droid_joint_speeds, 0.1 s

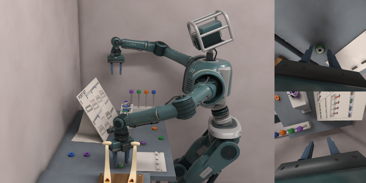R joints 110 23 -105 45 -71 99 -77, 607 -243 1048, -1 0 -100, 99 14 -1, 45. L joints 93 72 -114 91 -89 67 -34, 435 449 789, 1 -1 -100, -78 -62 0, 47. Torso joints 336. Base. Camera 189 1678 1525, 14 -95 -29, -99 -15 2

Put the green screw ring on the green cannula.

[0.00, 0.00, 0.00, 0.00, 0.00, 0.00, 0.00, 0.59, -0.08, -0.05, -0.01, -0.07, 0.02, -0.07, -0.01, 0.57, 0.000, 0.000, 0.000, 0.00]
